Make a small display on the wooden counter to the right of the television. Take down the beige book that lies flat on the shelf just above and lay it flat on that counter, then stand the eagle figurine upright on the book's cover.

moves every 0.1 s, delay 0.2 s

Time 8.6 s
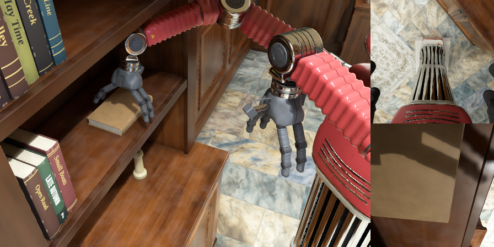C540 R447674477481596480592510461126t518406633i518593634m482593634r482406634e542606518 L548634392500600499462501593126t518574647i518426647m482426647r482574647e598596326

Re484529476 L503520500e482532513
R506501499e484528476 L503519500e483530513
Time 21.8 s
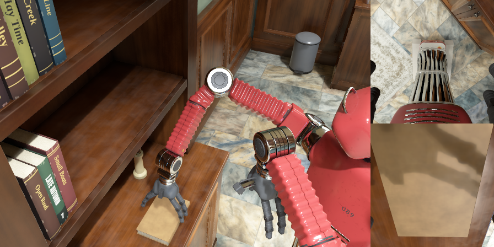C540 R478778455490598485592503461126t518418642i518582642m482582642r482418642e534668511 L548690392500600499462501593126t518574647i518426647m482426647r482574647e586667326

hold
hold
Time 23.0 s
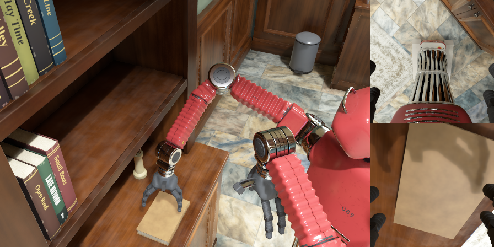C540 R475774461488597480599513499116t518432647i518564647m482565647r482435647e537671522 L548690392500600499462501593126t518574647i518426647m482426647r482574647e586667326

R504496515500483507500t500508500i500489500m500489500r500511500e501521514
R505496517500483507500t500510500i500489500m500489500r500511500
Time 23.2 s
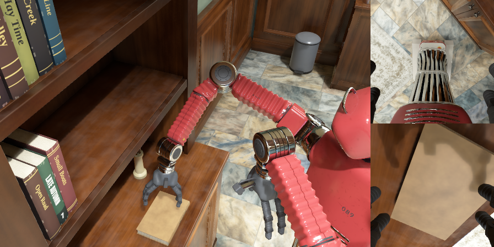C540 R475773464486596478598517512109t518434647i518559646m482559647r482441646e539673526 L548690392500600499462501593126t518574647i518426647m482426647r482574647e586667326

R507496518500483507500t500510500i500495500m500495500r500505500
R509497520500483508500t500509500i500496500m500495500r500505500
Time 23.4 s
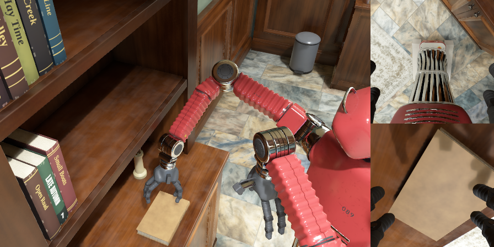C540 R476772467484596475594522525096t518440647i518552646m482553647r482447646e542676532 L548690392500600499462501593126t518574647i518426647m482426647r482574647e586666326

R511497521500484509500t500508500
R512497523501484510500t500500501i500492500m500492500r500508500
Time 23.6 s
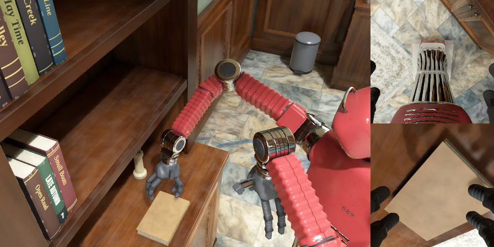C540 R477772471481594473589528537088t518446647i518550646m482550647r482449646e546678538 L548690392500600499462501593126t518574647i518426647m482426647r482574647e586667326

R513497525501485510500t500511500i500477498m500477498r500523498
R514498527501486511500t500500499i500501500m500501500r500499500
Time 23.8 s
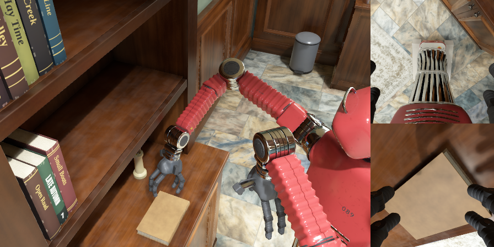C540 R478771476478593470581535547082t518449647i518547646m482547647r482452646e552682545 L548690392500600499462501593126t518574647i518426647m482426647r482574647e586667326

R516499528502486512500t500501499i500505500m500504500r500496500
R517500528503487513500t500498500i500512501m500512501r500488501
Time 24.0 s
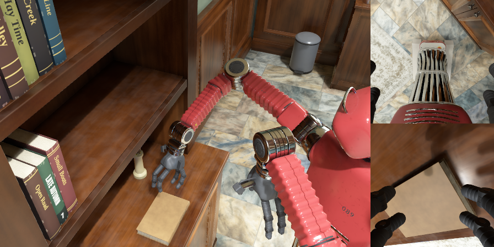C540 R480771481473591468572541556065t518454647i518536646m482536646r482464646e559687552 L548690392500600499462501593126t518574647i518426647m482426647r482574647e586667326

R517501527503488513500i500506500m500506500
R516502525504490514500t500501500
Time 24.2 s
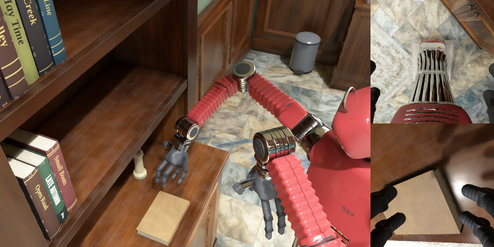C540 R482770487467588467562547563078t518451646i518545647m482545647r482455647e567697559 L548690392500600499462501593126t518574647i518426647m482426647r482574647e586667326

R514503524505491515500e526531508
R511503521506492516500e522519505
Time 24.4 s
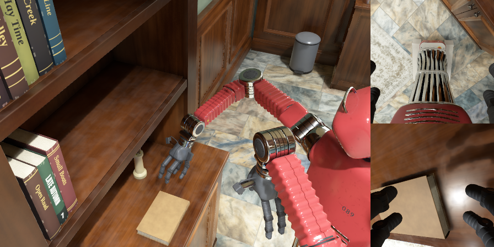C540 R484770493460585466551551569079t518452647i518547647m482547647r482453647e577711563 L548690392500600499462501593126t518574647i518426647m482426647r482574647e586667326

R508502518506493517500
R505502515507495517500
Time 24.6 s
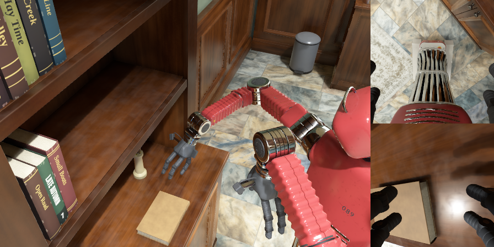C540 R486771499452581468541554574080t518452647i518548647m482548647r482452647e586720565 L548690392500600499462501593126t518574647i518426647m482426647r482574647e586667326

R503503514508496516500
R501502512508496516500
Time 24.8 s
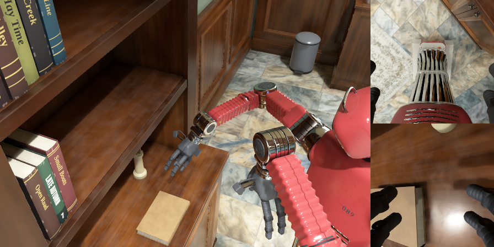C540 R486771503443576470531554578080t518452646i518548647m482548647r482452647e594725565 L548690392500600499462501593126t518574647i518426647m482426647r482574647e586667326

R500502511508496516500
R499502509508497516500
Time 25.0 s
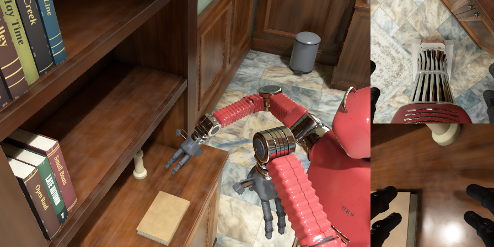C540 R485771505437572472524553581080t518452646i518548647m482548647r482452647e596727565 L548690392500600499462501593126t518574647i518426647m482426647r482574647e586667326

R497503509509497517500
R495502508510497517500
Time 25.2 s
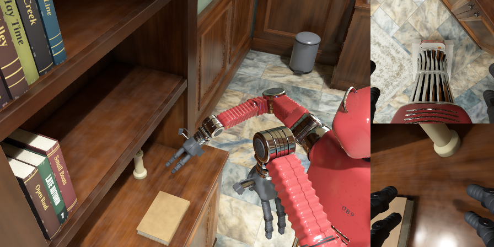C540 R484772508427564475514549586080t518452646i518548647m482548647r482452647e603732564 L548690392500600499462501593126t518574647i518426647m482426647r482574647e586667326

R494502507510498516500
R493502506509499516500
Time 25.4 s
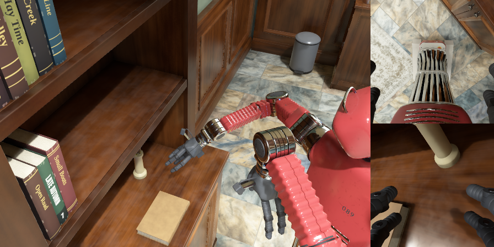C540 R483772511420556478505544590080t518452646i518548647m482548647r482452647e606735563 L548690392500600499462501593126t518574647i518426647m482426647r482574647e586667326

R492501505510498515500e495533482
R491501504510498515500e494541475
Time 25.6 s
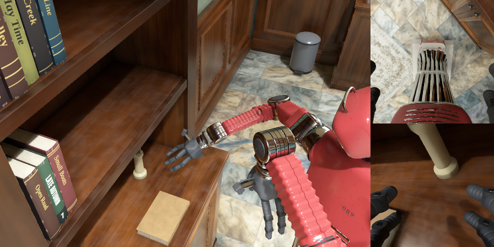C540 R480772512414547481500537593080t518452646i518548647m482548647r482452647e609741560 L548690392500600499462501593126t518574647i518426647m482426647r482574647e586667326

R490502503510499516500e493543471
R490502502511499515500e490541469
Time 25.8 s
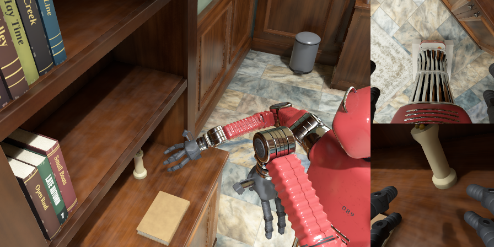C540 R478772514409538483494530595080t518452646i518548647m482548647r482452647e611750555 L548690392500600499462501593126t518574647i518426647m482426647r482574647e586667326

R489502501511499515500e487537468
R488501502511499515500e484532469
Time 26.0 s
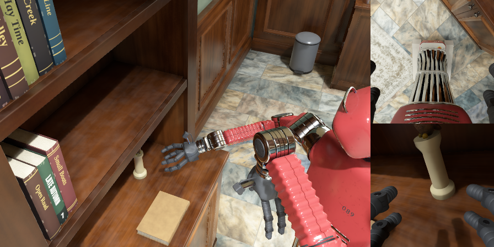C540 R475772514406529485491521597080t518452646i518548647m482548647r482452647e613758549 L548690392500600499462501593126t518574647i518426647m482426647r482574647e586667326

R488502502511499515500e482527471
R491502501509500512500e481520477
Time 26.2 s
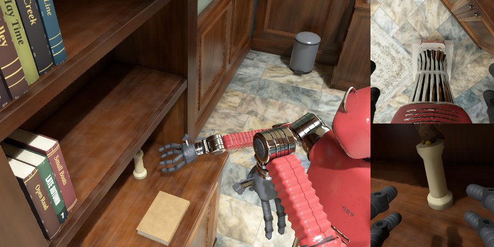C540 R472772515403519486488511599080t518452646i518548647m482548647r482452647e613765542 L548690392500600499462501593126t518574647i518426647m482426647r482574647e586667326

R495501500506500508500e481512485
R498500500503500505500e482506492
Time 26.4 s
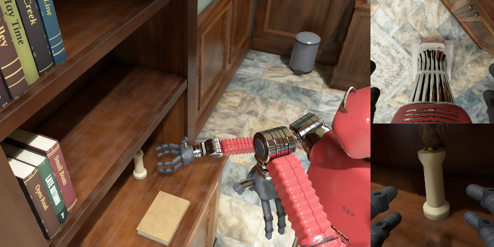C540 R469772515402511487487503599080t518452646i518548647m482548647r482452647e612770537 L548690392500600499462501593126t518574647i518426647m482426647r482574647e586667326

hold
hold
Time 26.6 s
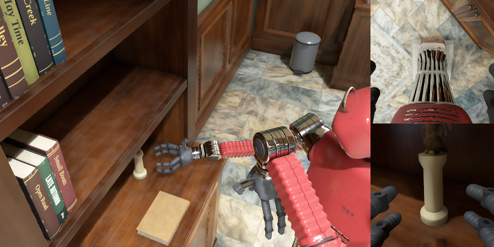C540 R468772515401507487487500599080t518452646i518548647m482548647r482452647e612771535 L548690392500600499462501593126t518574647i518426647m482426647r482574647e586667326

hold
R496500499t500504500i500496500m500497500r500503500
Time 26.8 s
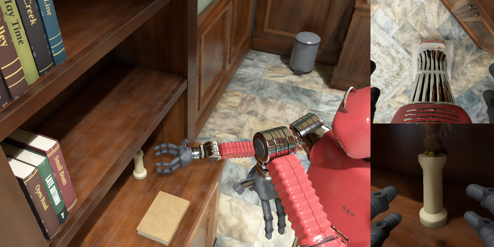C540 R468772515401507487487500599080t518452646i518548647m482548647r482452647e612771535 L548690392500600499462501593126t518574647i518426647m482426647r482574647e586667326

R488500499t500508500i500493500m500493500r500506500e470502497
R479500498t500511500i500490500m500490500r500510500e462503493
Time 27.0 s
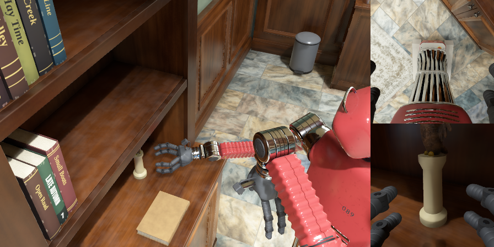C540 R467772515401507487487500599079t518453646i518547647m482548647r482453647e611771535 L548690392500600499462501593126t518574647i518426647m482426647r482574647e586667326

R473501497t500511500i500489500m500488500r500511500e456503490
R473501496t500511500i500488500m500488500r500512500e456501490
